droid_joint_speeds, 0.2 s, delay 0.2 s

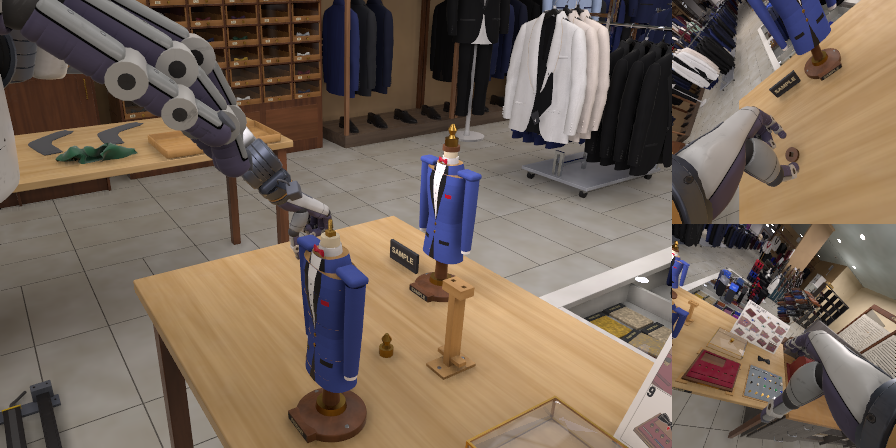R joints 111 100 -78 114 103 -64 -2, 448 -431 1367, 32 11 -94, 89 32 34, 96, tips 15 -12 123, 21 106 124, 4 106 125, -13 107 122, -28 104 102. L joints 71 67 -108 104 28 -57 101, 514 403 931, 0 -1 -100, -84 -55 0, 28, tips 15 -17 124, 15 -76 125, 7 -43 74, -10 -40 66, -22 -39 60. Torso joints 856. Camera 551 -670 1458, 1 92 -40, 100 -1 0

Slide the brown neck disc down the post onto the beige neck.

[0.00, 0.00, 0.00, 0.00, 0.00, 0.00, 0.00, 0.00, 0.000, 0.000, 0.000, 0.000, 0.000, 0.000, 0.000, 0.000, 0.000, 0.000, 0.000, 0.000, 0.000, 0.000, 0.000, -0.05, -0.02, 0.01, -0.10, -0.03, 0.09, 0.01, 0.71, 0.000, 0.000, 0.000, 0.000, 0.000, 0.000, 0.000, 0.000, 0.000, 0.000, 0.000, 0.000, 0.000, 0.000, 0.000, 0.000]
